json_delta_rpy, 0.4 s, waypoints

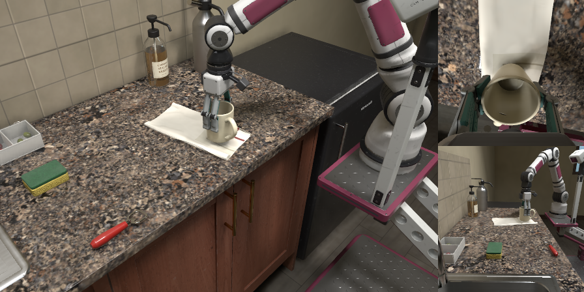R 672 339 71, 0 0 -100, 24 -97 0, 76. Camera 15 989 669, 57 -56 -60, -71 -71 -1

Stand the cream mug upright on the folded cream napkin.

{"arm": {"position": {"x": 0.3, "y": 0.3, "z": -7.8}, "rotation": {"roll": -0.1, "pitch": -0.1, "yaw": 0.2}, "grip": 0.86}}
